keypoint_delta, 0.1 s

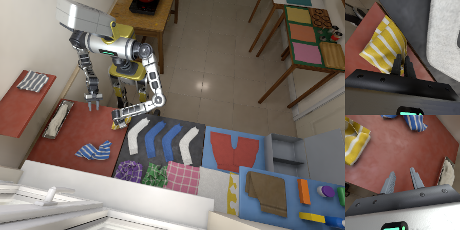R -559 1100 579, -16 77 -62, -76 -49 -42, 39. L -347 1172 488, -6 99 12, 46 13 -88, 10. Base. Camera 1980, 2 90 44, 100 -2 0

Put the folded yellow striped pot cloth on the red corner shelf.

R500500500 L496480505501499499503501490 B500500500
